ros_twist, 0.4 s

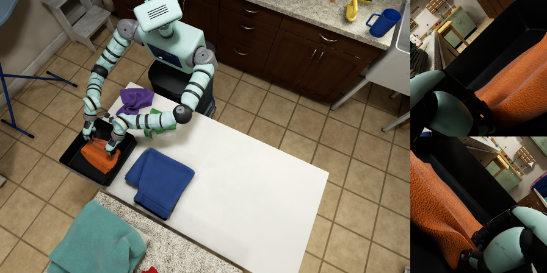R 671 -155 845, 18 4 -98, 98 4 18, 4, tips 19 32 103, 18 50 106, 8 48 106. L 682 -6 865, 12 -11 -99, -99 5 -13, 3, tips 13 -26 105, 18 -41 105, 2 -42 105. Base. Camera 799 584 2014, -33 -17 -93, -47 88 1

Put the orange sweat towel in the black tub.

right_twist: {linear: {x: -0.010, y: 0.002, z: 0.006}, angular: {x: 0.00, y: 0.00, z: 0.00}}
right_gripper: {position: 0.000}
right_thumb: {thumb_x: 0.000, thumb_y: 0.000, thumb_z: 0.000}
right_index: {index_x: 0.000, index_y: 0.000, index_z: 0.000}
right_middle: {middle_x: 0.000, middle_y: 0.000, middle_z: 0.000}
left_twist: {linear: {x: -0.019, y: 0.001, z: 0.025}, angular: {x: 0.00, y: 0.13, z: 0.00}}
left_gripper: {position: 0.000}
left_thumb: {thumb_x: 0.000, thumb_y: 0.000, thumb_z: 0.000}
left_index: {index_x: 0.000, index_y: 0.000, index_z: 0.000}
left_middle: {middle_x: 0.000, middle_y: 0.000, middle_z: 0.000}
cmd_vel: {linear: {x: 0.000, y: 0.000}, angular: {z: 0.000}}
